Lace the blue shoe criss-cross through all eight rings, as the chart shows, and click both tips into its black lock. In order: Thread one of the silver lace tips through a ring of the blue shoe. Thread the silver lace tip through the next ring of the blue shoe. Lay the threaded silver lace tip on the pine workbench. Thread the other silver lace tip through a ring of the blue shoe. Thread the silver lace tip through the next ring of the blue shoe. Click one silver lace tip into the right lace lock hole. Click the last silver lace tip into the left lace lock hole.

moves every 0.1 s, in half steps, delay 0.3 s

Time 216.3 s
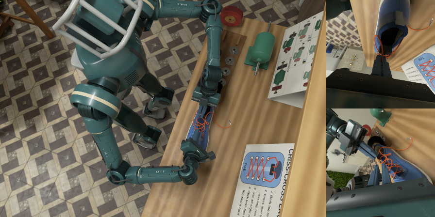C570 R510777317522545586561562451008e425773274 L513780334477580445592500461003e527735439

L503490503
L503486503
L501486504
L498490501
L500496500
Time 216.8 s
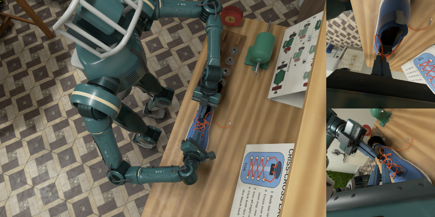C570 R510777317522545586561562451008e425773274 L513778334477581445592500462003e527734439

hold
hold
L500500500499500503500
L500502500495500504500
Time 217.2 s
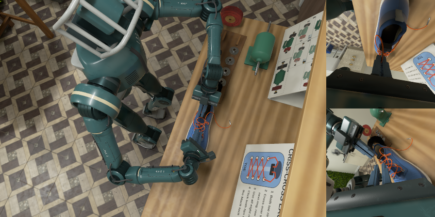C570 R510777317522545586561562451008e425773274 L513777334477581445592500462003e527733439

L500502500489500506500
L498502501486500507500
L498504501484500508500
L500504500486500507500
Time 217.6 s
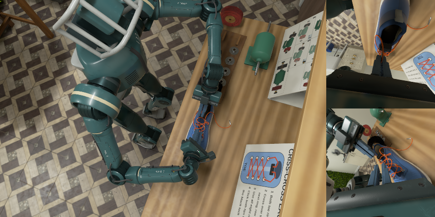C570 R510777317522545586561562451008e425773274 L513777334475578442592501462003e527735441

L500502500487500506500
L500500500491500505500
hold
hold
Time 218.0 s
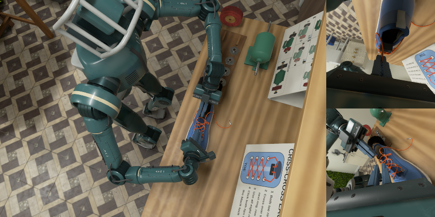C570 R510777317522545586561562451008e425773274 L513777334471570434592501461003e525740446

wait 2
L502502499503500497500
L502502499505500496500
L502504499505500496500
L500506500
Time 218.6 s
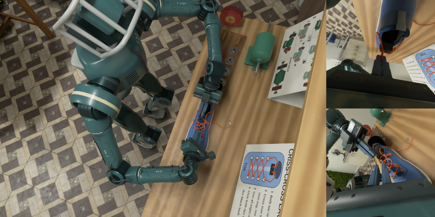C570 R510777317522545586561562451008e425773274 L513778335471568433592502461003e525741446

L500506500
L500506500
L502506499
hold
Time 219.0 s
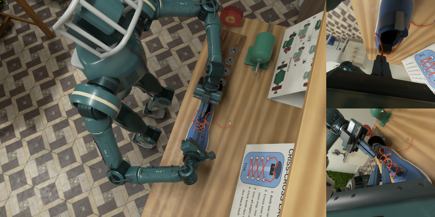C570 R510777317522545586561562451008e425773274 L513778334472571435592501461003e525740445

hold
L500508500
L500512500
L502516499
L502520499
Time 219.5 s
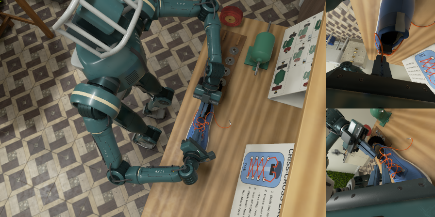C570 R510777317522545586561562451008e425773274 L514779334472571435592501461003e525740445

L502522499
L500524500
L500518500
L500520500
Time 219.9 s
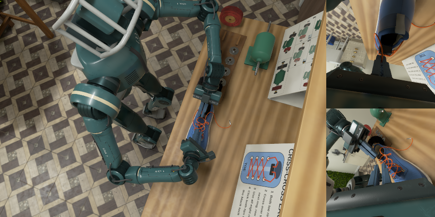C570 R509777317522545586562562451008e425773274 L514780334472570435592500461003e525741445

hold
hold
hold
L502518499
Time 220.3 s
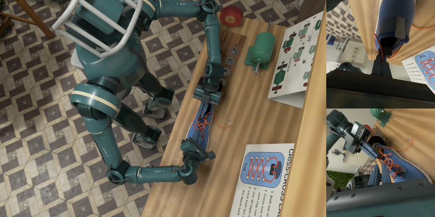C570 R509777317522545586562562451008e425773274 L514781335472570434592500461003e524742445

L502516499
L502514499
hold
hold
L502510499
L502508499
L502504499
L502500499
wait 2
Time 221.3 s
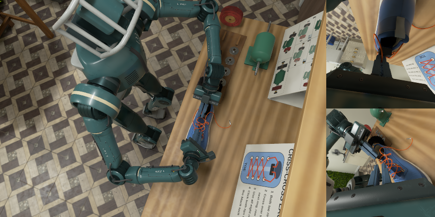C570 R510777317522545586561562451008e425773274 L514781334472570435592501461003e525742445

L500496500
hold
L499494498
hold
L500496500
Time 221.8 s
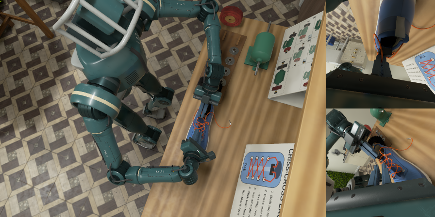C570 R510777317522545586561562451008e425773274 L514781334472571435592501462003e525741445

hold
hold
hold
hold
hold
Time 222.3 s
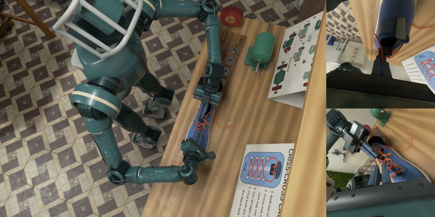C570 R510777317522545586561562451008e425773274 L514780334472571435592501461003e525741445

L501498502
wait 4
L498500501
L498502501500500500510
L498502501500500500506
L500502500
hold
hold
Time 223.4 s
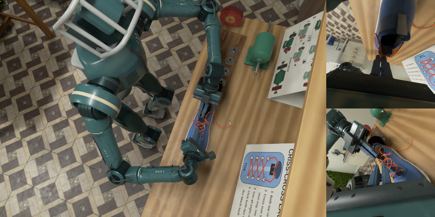C570 R510777317522545586561562451008e425773274 L514780334473571435592500462008e525741445

L501498504
L503492508
L504486511
R504498501499502504500 L505482513
R525490504495514529500 L507478514
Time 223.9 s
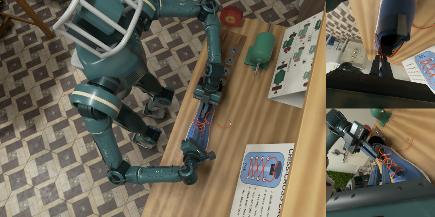C570 R510777317522545586561562451008e425773274 L514780335473571435592500462008e525741446

R547480507491526554500e566474494 L507474514500500500503
R556476510491532567500e585466500 L509466520
R556476510493534570500 L510458524500500500503
R555478513491534573500 L510452524
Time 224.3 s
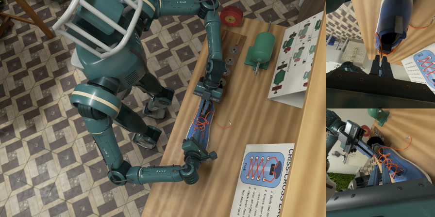C570 R513776317521551584548569446008e433770273 L515776338473571435592500462009e525738449

R553484518490536569500 L508454523
R550494523486546558500 L504462518498500501500
R549504525480556547503 L500470513496500501500
R548514530475562536500 L499476509494500502500
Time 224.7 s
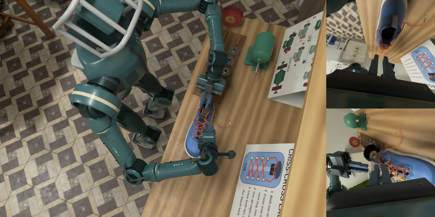C570 R526771320510565576493576436008e452760275 L517766343473571435592500462014e525734454

R547520532472566529500e534492524 L499478509492500503500
R542526536469568526500e536494532 L496478508492500503500e497492516
R540528537469570526503e544488540 L496478508494500502500
R535532534469570528500e549484549 L499478509494500502500
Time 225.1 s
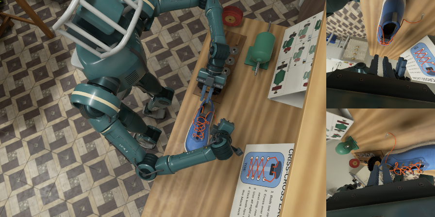C570 R536773326515580558443555439011e461756279 L517760346472569433592500462014e524733457

R529536530471568527500e551484556 L496478508494500502500
R526542525472558524500 L496478508494500502500
R520548521476546521500 L496476508494500502500
R514558516481526519500 L496478508494500502500
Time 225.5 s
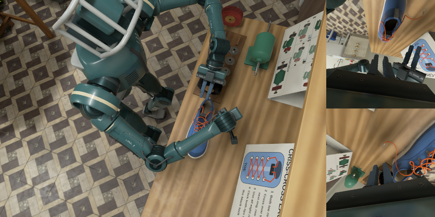C570 R545779334520594528409528469014e472753290 L516755348471565429592499462014e524731460

R508566512488508515500 L496478508494500502500
R504572505490500514500 L496478508494500502500
R501574502492500513500 L496478508494500502500
R501562502493500509500 L498482507494500502500
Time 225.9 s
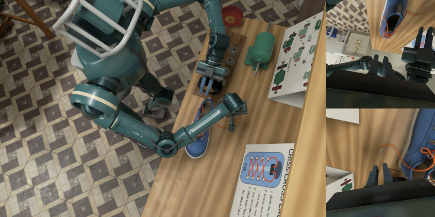C570 R549791338509599507401510492014e478752301 L516750349471561427592499462014e523730463

R500544500494500506500 L498488505
R500522500 L499494503498500501500
R500508500
hold
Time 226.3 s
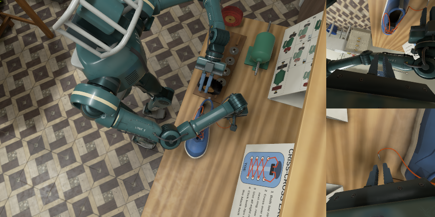C570 R549805338501600501400501492014e480753308 L515746351470558424593499462014e522730465

hold
hold
hold
hold
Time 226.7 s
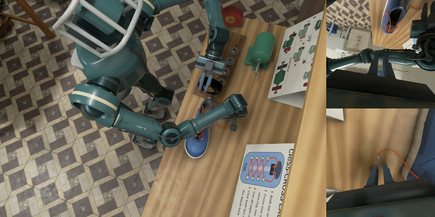C570 R549807338500600500400500492014e480753308 L515745351470557424593499462014e522730465

L499502498
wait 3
R502518499500492500500
R504534501501486502500
R503536501
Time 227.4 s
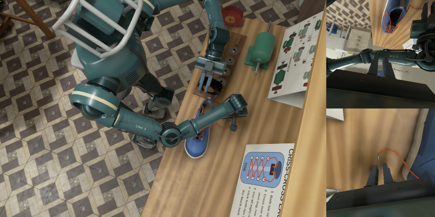C570 R549807338500600500400500492014e480753308 L515746351470557424593499462014e522730465

R503526501500496500500
R500514500
R500504500
hold
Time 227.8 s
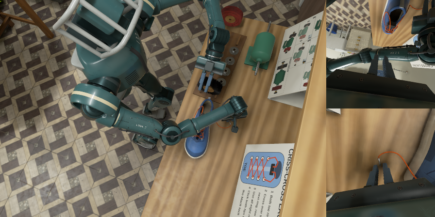C570 R550814338499600500401499485014e480754311 L515746351470557424593499462014e522730465

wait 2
R500502500
R500506500
R500508500
R500506500
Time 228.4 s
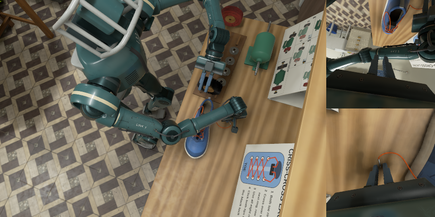C570 R550814338499600500401499485014e480754311 L515746351470557424593499462014e522730465

R500508500
R500508500500500500486
hold
hold
hold
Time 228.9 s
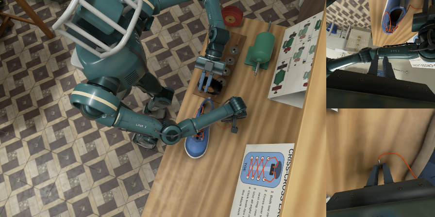C570 R549815338499600500401499485014e480754311 L515745351470557424593498462014e522730465

hold
hold
hold
hold
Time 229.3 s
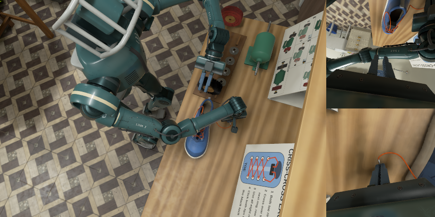C570 R549815339499600500401499485003e480754311 L515746351470557424593499462014e522730465

R500490500
R500470500
R500442500
R497428499502498499500
R496424495502486493500
R492428490503470484500
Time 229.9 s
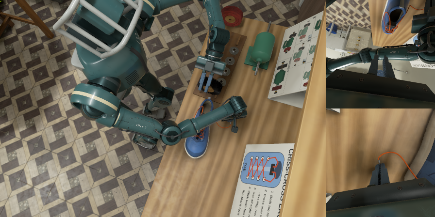C570 R550810338500600500401500485003e480753309 L515746351470557424593499462014e522730465

R485434486505450473500 L500500500
R482438485506436464500
R480438484506430462500
R478436484506428462500
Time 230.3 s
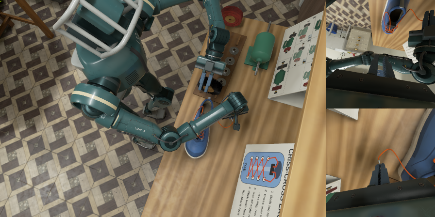C570 R548794337509600503405509469003e477751297 L515746351470557424593499462014e522730465

R476436485506428462500
R476436487507428459500 L502500499
R475436488507428459500 L506496492494502502500
R472436486508428461500e449502456 L512492485489502504500
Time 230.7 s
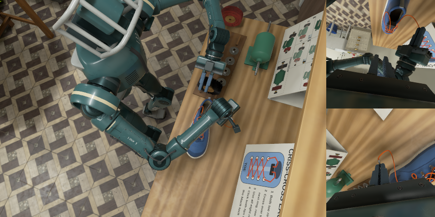C570 R544780334532593518440535428003e466751280 L515745351470557424593499462014e522730465

R472436486506428462500 L515492482487500505500
R470438487505428460500 L516490480487500505500
R464442487507428459500 L516488478487502506500
R457454487504428458500 L514490478486502507500
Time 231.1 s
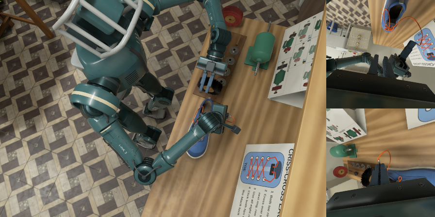C570 R538766331541580544498549413003e454750270 L517744349468553421592498461014e522733464

R450470485498436446500 L512492479485502505500
R442486484492444433500 L512494479485500505500
R433502485490446427500 L509498476487500505500
R435512489491450431500 L503504471491502503500
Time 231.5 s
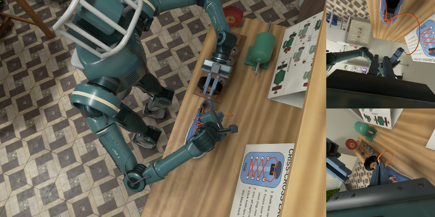C570 R529755328535565567557542430003e445751265 L520742344465543417592498461014e522737461

R459518497495468455500 L498516463494500502500
R486520503498486482500 L490526459
R500518506 L490526465
R502516506 L491520474
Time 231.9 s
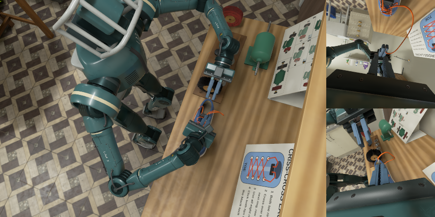C570 R516755325538551577590500456003e428757262 L521742338463534414592498460014e523742455

R501508504 L493512486
hold
hold
R500500500
